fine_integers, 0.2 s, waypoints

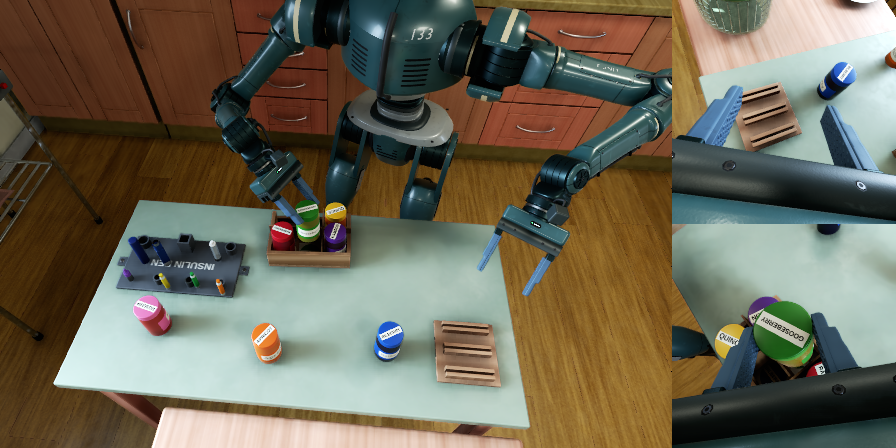R 422 -57 174, 9 72 -69, 99 -12 0, 51. L 443 366 230, 75 -14 -64, -18 -98 0, 76. Base. Camera 934 245 909, -55 -24 -80, -42 91 1
42186,-5731,17407,-18567,-16495,-8006,5150,44340,36553,23001,27710,-2524,12879,7649,0,0,0

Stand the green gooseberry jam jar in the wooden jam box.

42186,-5733,15805,-18550,-16496,-8031,4156,44330,36594,23053,27708,-2521,12884,7649,-5,-15,1
